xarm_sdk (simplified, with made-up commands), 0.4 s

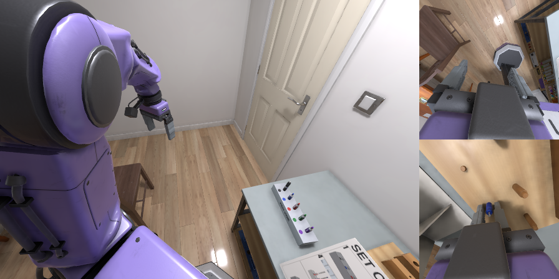R 230 -619 37, 0 0 -100, 39 -92 0, 25. L 382 411 422, 0 0 -100, 0 -100 0, 94. Base. Camera 122 42 758, 63 37 -68, 51 -86 0
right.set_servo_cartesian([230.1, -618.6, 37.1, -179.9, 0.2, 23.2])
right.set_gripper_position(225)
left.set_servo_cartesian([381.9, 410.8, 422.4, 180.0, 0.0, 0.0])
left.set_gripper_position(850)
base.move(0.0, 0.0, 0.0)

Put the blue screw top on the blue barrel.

right.set_servo_cartesian([230.6, -618.0, 50.6, -180.0, 0.2, 25.2])
right.set_gripper_position(4)
left.set_servo_cartesian([381.7, 411.0, 422.4, 180.0, 0.0, 0.0])
base.move(0.2, 0.0, 0.0)
